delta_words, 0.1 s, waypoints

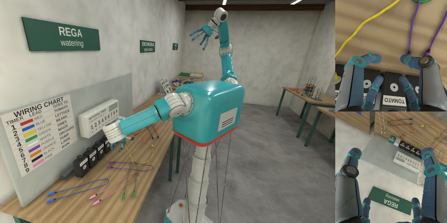R 209 -41 1280, -59 77 23, -53 -15 -84, 126, tips 0 -73 123, 72 0 123, 0 72 123, -72 0 123. L -322 688 1002, -23 97 1, 68 17 -72, 49, tips 0 31 123, 31 0 123, 0 -31 123, -31 0 123. Base. Camera 777, 2 36 93, 100 -5 0

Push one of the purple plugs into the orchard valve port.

R away 1 tipright 1 L left 19 down 24 near 44 ccw 4 close 1t500501500i501500500m500500500r499500500 B500500500
